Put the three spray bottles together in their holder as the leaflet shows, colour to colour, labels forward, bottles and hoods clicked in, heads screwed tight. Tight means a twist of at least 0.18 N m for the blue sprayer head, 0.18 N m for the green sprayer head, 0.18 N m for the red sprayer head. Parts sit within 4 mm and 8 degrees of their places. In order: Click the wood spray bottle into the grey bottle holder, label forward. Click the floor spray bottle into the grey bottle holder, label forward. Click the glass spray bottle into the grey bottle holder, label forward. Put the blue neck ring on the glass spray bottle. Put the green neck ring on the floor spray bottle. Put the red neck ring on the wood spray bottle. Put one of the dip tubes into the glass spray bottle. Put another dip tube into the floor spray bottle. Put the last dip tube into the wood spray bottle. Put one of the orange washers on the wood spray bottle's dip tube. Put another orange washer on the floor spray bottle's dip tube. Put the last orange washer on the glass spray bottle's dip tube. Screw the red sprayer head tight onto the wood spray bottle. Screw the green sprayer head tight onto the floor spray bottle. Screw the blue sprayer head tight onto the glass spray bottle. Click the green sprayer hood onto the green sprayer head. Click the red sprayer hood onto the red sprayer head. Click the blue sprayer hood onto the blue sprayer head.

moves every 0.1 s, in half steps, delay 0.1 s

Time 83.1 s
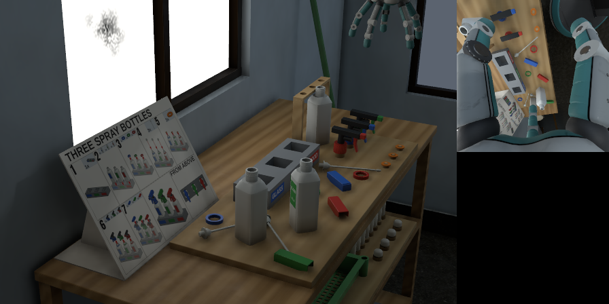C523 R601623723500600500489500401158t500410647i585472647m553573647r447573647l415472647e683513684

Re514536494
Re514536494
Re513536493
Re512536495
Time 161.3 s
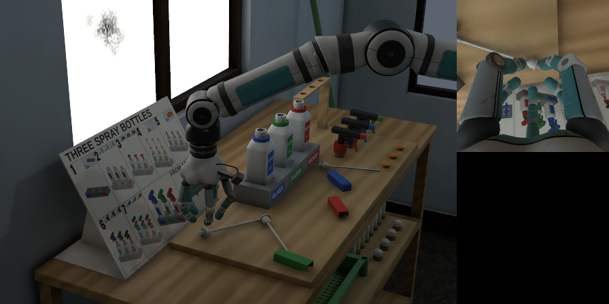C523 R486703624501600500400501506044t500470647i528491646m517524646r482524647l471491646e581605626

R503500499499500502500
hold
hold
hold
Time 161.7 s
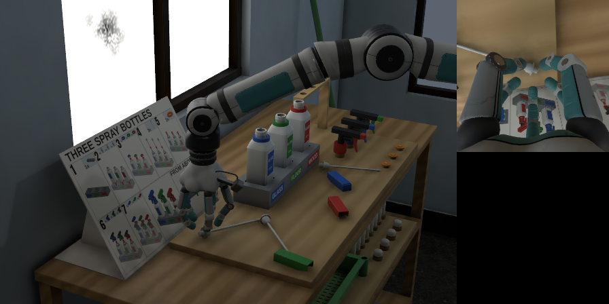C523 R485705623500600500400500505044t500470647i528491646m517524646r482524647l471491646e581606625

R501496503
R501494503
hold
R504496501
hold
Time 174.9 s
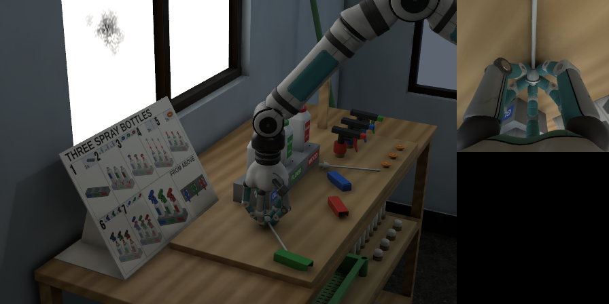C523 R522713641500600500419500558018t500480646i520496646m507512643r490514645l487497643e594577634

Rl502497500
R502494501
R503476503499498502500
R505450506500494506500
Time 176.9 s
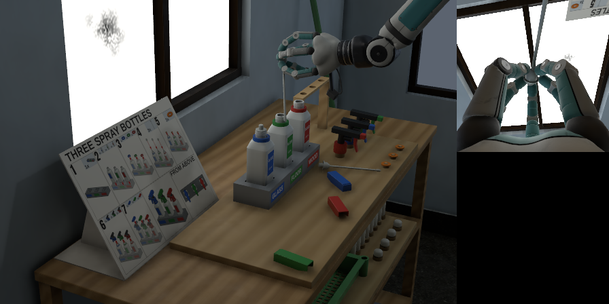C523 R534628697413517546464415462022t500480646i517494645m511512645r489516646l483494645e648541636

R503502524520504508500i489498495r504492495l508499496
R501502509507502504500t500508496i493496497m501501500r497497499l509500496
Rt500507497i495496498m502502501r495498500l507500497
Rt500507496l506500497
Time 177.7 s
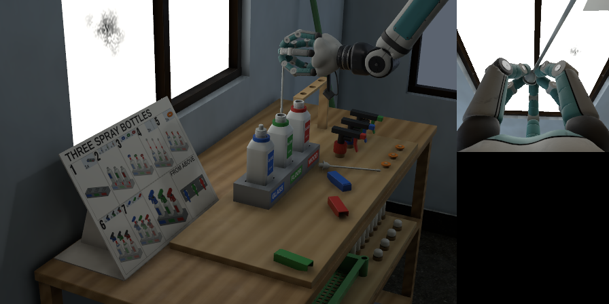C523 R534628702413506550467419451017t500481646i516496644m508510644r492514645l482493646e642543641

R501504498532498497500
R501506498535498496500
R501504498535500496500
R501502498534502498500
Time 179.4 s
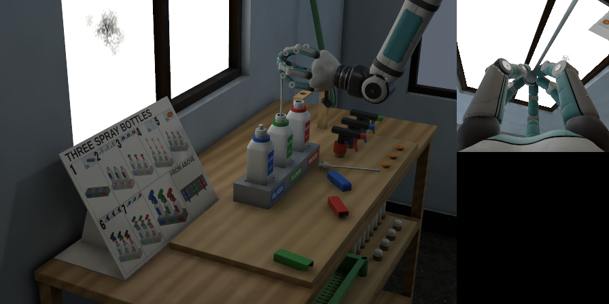C523 R534636703413490549464446424017t500481645i516496644m508511643r491514645l481494646e627551650

R501574496495500494500i497495500m499499499l508503497
R501566496495500494500
R501554498498500493500
R503544499498500493500
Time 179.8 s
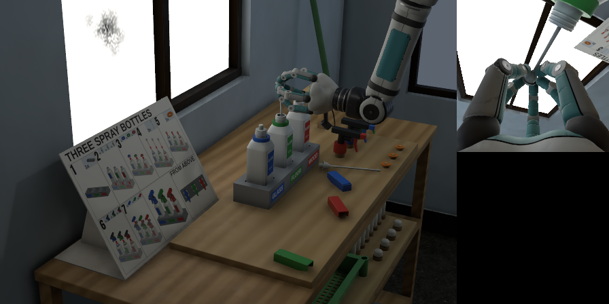C523 R533652702413495549462445426017t500481645i516496645m508511643r491514645l481494646e618559655

R503526499
R503508499498500499500
Rt500507497m499498499r497496500
hold
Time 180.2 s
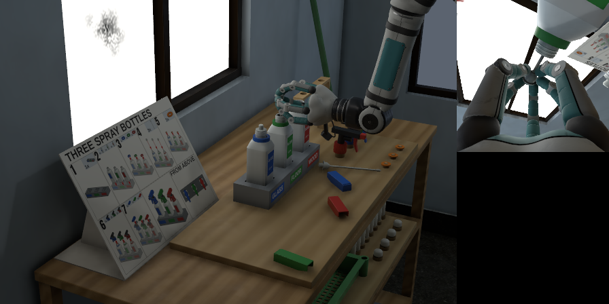C523 R533659702413498549460445426017t500481645i516496645m508511643r491514645l481494646e614562657

Rt500505497i498497499r498497500l506502497
R504496501489500503500t500502499i499499500m499500500r499499500l502501499
R506496502477502507500t500500499i499500500m500501500r500500499l501500500
R506498500472502508500i500499500l499500500
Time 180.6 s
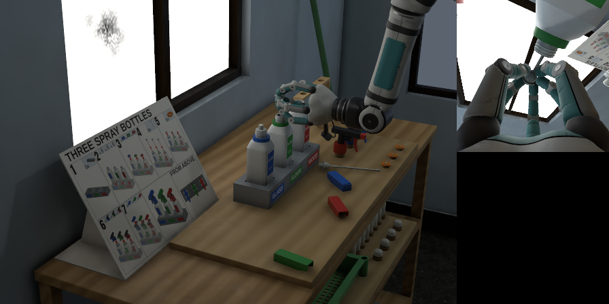C523 R533659702413499549460442429017t500481646i517496645m508510643r492514645l481494646e615562657

R506502500470502509500t500501500i500499500l501500500
R506502500467502511500t500501500r499500500l500500499
R506504500468502509500t500499500i502500500m501502500r498501500l500499499
R504508501479500506500t500496499i505499500m503505500r495504501l496497499
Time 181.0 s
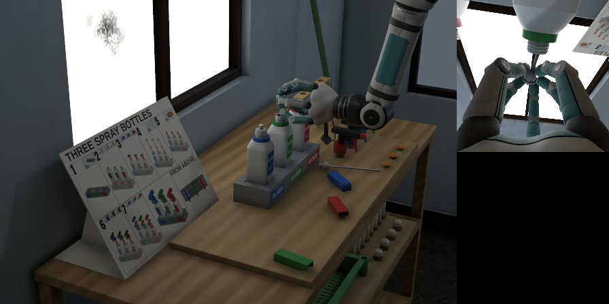C523 R534659702413504550464425445019t500479646i517496645m509511643r493515644l479494647e617560655

R502512501t500500499i502499500m502504501r494503501l499498499
R502512501t500497500i505498501m504505502r494504501l496498500
R502508501i504498501m503505502r497503501
Rt500494501i507497501m505508502r496505501l495499501
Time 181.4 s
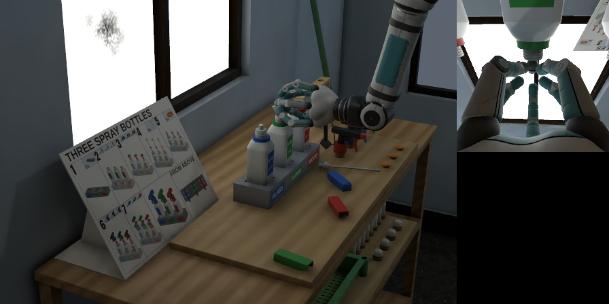C523 R534662702413507549466419452027t500477646i520495645m511515644r487518645l477492646e616561656

Rt500492501i509496501m506509502r495507501l493498501
Rt500489500i511496500m508510501r493509500l490497500
Rt500489500i512496501m508510501r493510501l489497500
Ri508497500
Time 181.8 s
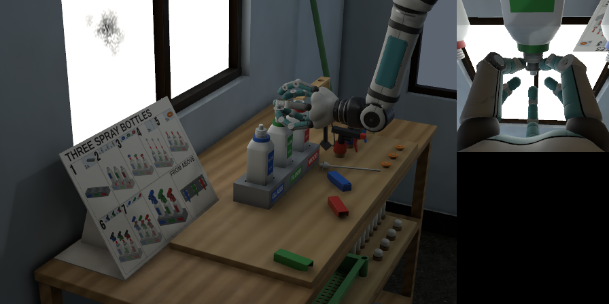C523 R534662702413506549466419452047t500467647i530491646m518525646r482525646l470490647e615561656

hold
Ri502499500m501502500
Rr499501500
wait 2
R497494503
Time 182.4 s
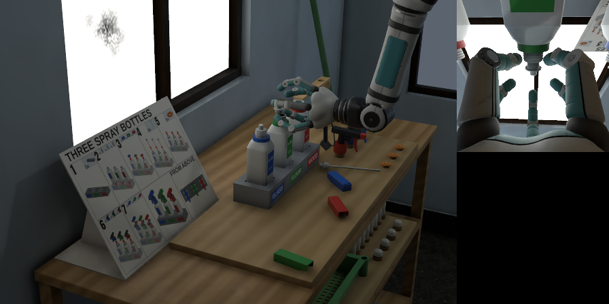C523 R534662702413506549466419452064t500460647i538488647m523532647r477532647l462488647e615561656

R489490507
R484488510
R484490510
R487492509
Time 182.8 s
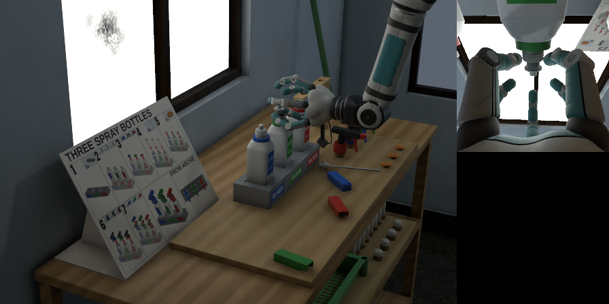C523 R532661703413506549466419452064t500460647i538488647m523532647r477532647l462488647e616561656

R489494507
hold
hold
Rt500502500i498500500m499498500r501498500l502500500
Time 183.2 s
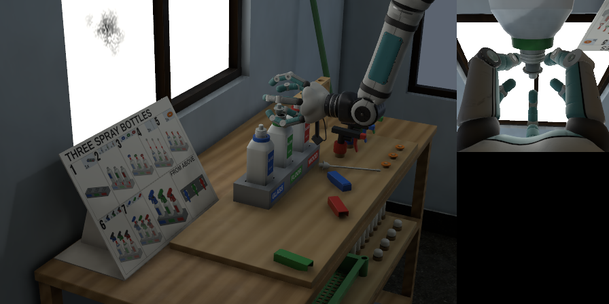C523 R529660705413506549466419452064t500460647i538488647m523532647r477532647l462488647e616561656

Rt500505500i495501500m497496500r503495500l505501500
Rt500505500m497496500
Rt500505500i495502500m497496500r503496500l505502500
Rt500503499i497501499m498497499r503497499l504501499
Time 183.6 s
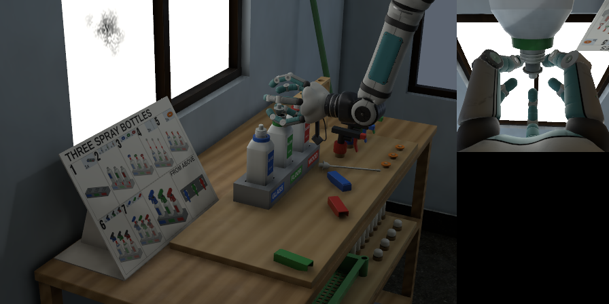C523 R529660705413506549466419452055t500465647i534489647m521529647r479528647l466489647e616561656

Rt500506498i492503497m495493497r506493497l508503497
Rt500501500i499500500m499499500r501499500l501500500
R506498500t500502500i497501499m498497499r502497499l503501499
R509498497t500498501i503499501m502502501r498502501l498499501
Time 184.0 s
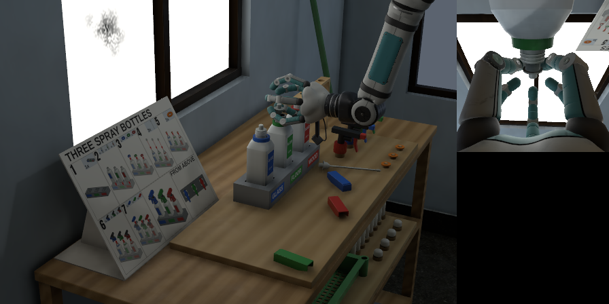C523 R530660705413507549466419452045t500469646i529490645m518524646r483524646l471491645e616561656

R509496497i502500501m501502501l498499501
R509498497r498502501
Ri501500501l499500501
hold
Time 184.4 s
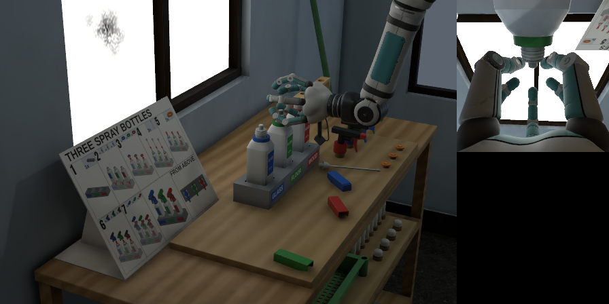C523 R531660704413506549466419452048t500468646i531490646m519526646r481526646l469490646e616560656

hold
hold
hold
hold
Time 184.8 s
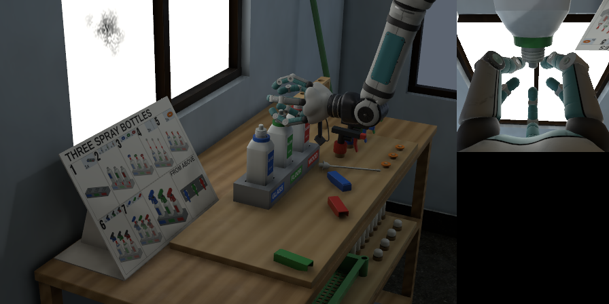C523 R531660704413506549466419452049t500467646i531490647m519526646r481526647l469490647e616560656

hold
hold
hold
hold
hold
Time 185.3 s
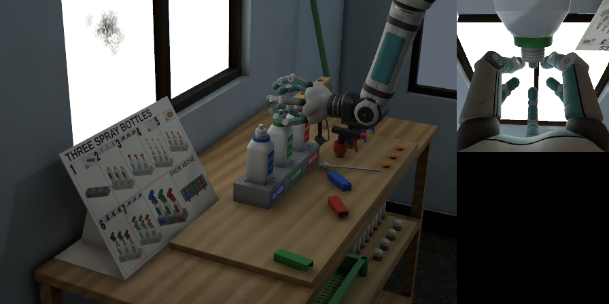C523 R531660704413506549466419452049t500467646i531490647m519526646r481526647l469490647e616560656

R523486488
R543474478
R553464472
R556468474499502496500t500501500i498500500m499499500r501499500l502501500
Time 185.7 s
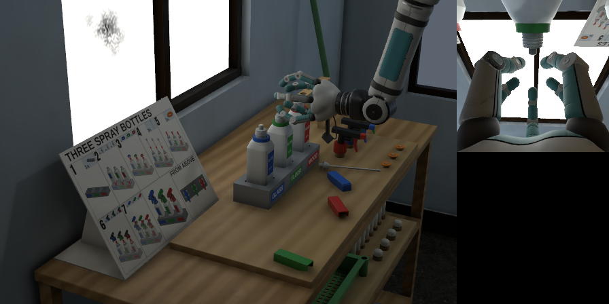C523 R537656701413507549466419452049t500467646i531490647m519526646r481526647l469490647e619557654

R557494491488504477500t500505500i495501500m497496500r503496500l505502500
R560522508476506457500t500508500i492502500m495493500r505493500l508503500
R557540520470508449500t500510500i490503500m494491500r506491500l510503500
R549550526468508446500t500511500i489504500m493491500r507491500l511503500
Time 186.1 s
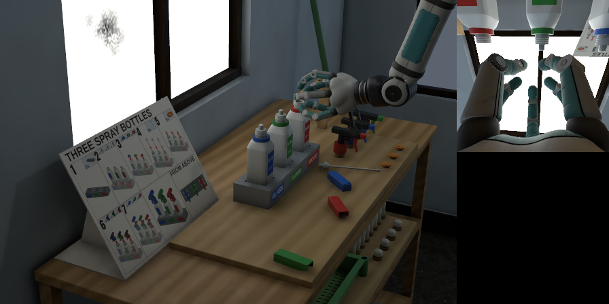C523 R551660700421537550443425465034t500475647i524492647m515520647r485520647l476493647e638545645

R541556529467508444500t500505500i496502499m498497499r502497499l503500499
R541558531465508443500t500504498i493503497m496494497r504494497l507502497
R540560533463508444500t500501500i498501500m499498500r502498500l503501500
R540562533461510444500t500504501i497501501m498498501r502498501l503501501
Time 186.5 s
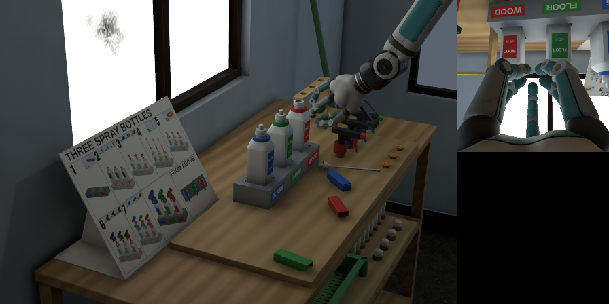C523 R560674707448576538415449486019t500482646i517495646m510514645r490514645l484494646e641544646

R543566536459510443500t500503501i498500501m499498501r501498501l502501501
R545568537455508444500t500502499i497501499m498498499r502497499l503501499
R541570536457508443500t500501500i499500500m500499500r500499500l501501500
R538568533465508443500i499500500m500499500r501500500
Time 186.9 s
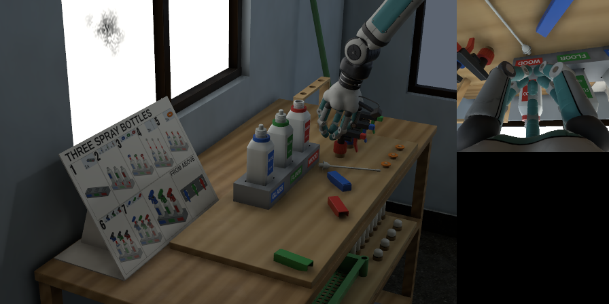C523 R569688713482597515402482502015t500485646i515495646m509512646r491512646l486495646e634550656

R537566530472508443500
R531564522481506448500
R521558513495502456500m499500500
R511540505503498471500
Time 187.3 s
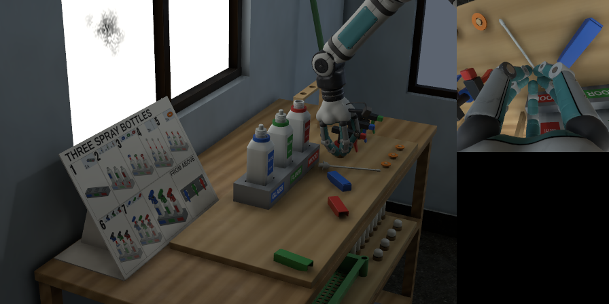C523 R577703719523597496403523507014t500485647i514495647m509512646r492512646l485496647e618568671

R506516502504498489500
hold
hold
hold
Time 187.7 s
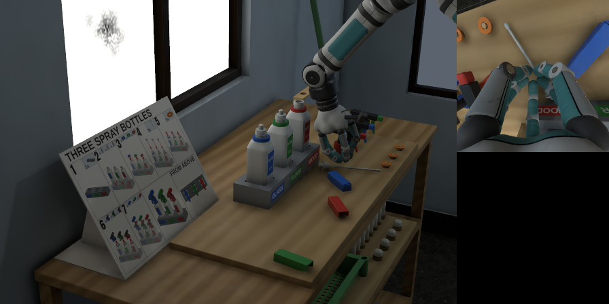C523 R578706719531595498405532506014t500485647i514495646m509512646r492512646l485496647e613574673

hold
hold
R501500498
hold
R501500498
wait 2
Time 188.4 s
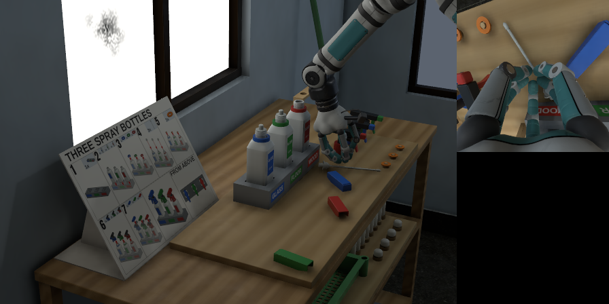C523 R578707719531595498405531506014t500485647i514495646m509512646r492512646l485496647e613575673

R501506498
R501516498
R503520499
R503518499
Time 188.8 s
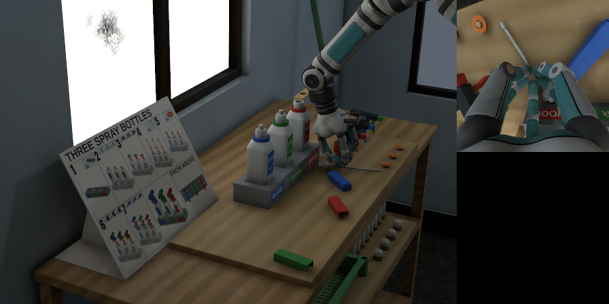C523 R578709719531595498405531506014t500485647i514495646m509512646r492512646l485496647e612576674

R503510499
R504502499
R520500496
R536500490
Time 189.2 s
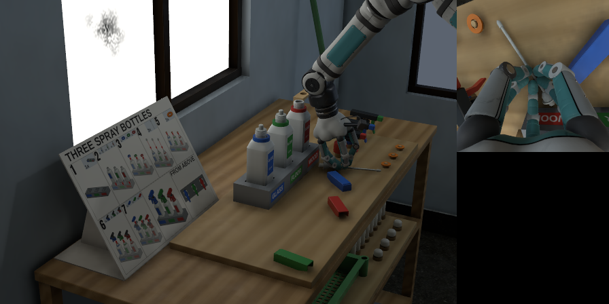C523 R578711718531595498405531506014t500485647i514495646m509512646r491512646l485496647e611577674

R548498488
R555498486498500499500
R554498487m500500501r500500501
R545498489
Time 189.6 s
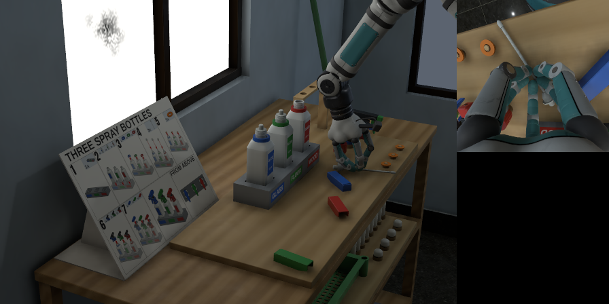C523 R589711716531595498405532506014t500485647i514495646m509512646r491512646l485496647e615573674

R527498494
R509498499t500499500i501500500m501501500r499501500l499499500
R501498498t500496500i504499500m502503499r497503499l496498500
R501496498t500496500
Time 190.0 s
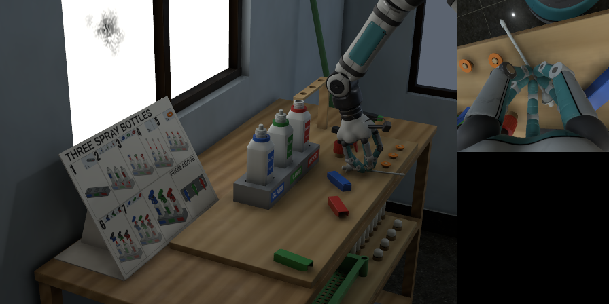C523 R593711714532595497405532506017t500484647i515495646m510513647r490513647l484495647e618570674

R502490501r498503500l497499500
R502486501
R503480499
R503478499
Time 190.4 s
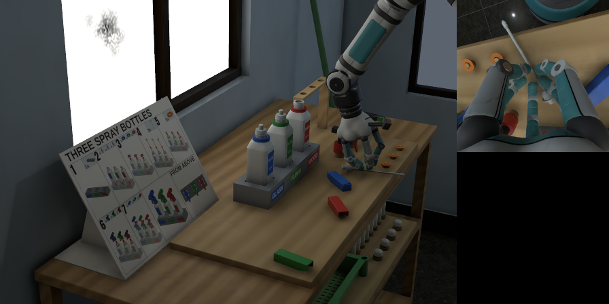C523 R593709714532595497405532506022t500481647i518494646m511515646r488516647l482494647e619568673

R500486500
hold
hold
R503498499
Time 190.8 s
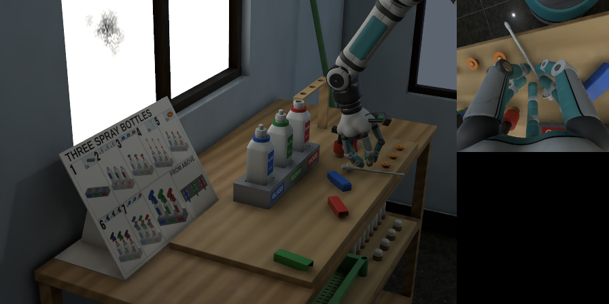C523 R593707715532595497405532506023t500481647i518494647m511515646r488516647l482494647e619568672

R503498499499498502500t500499500i501500500m501501500l499500500
R494496500497486510500t500495500i505498500m503504500r497504500l496499500
R482494503495472517500t500492500i508497500m505507500r495506500l492498500
R474492502493462523500r496506500
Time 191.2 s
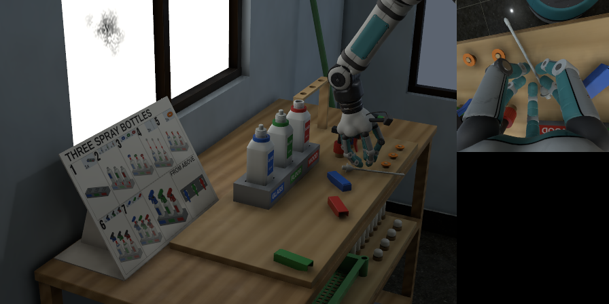C523 R592707715527596498404527498027t500478647i520493646m513517646r487517647l480493647e620567672

R472492502492458525500
R472492502494456525500l498499500
R472492502498456527500
R477492501499462523500
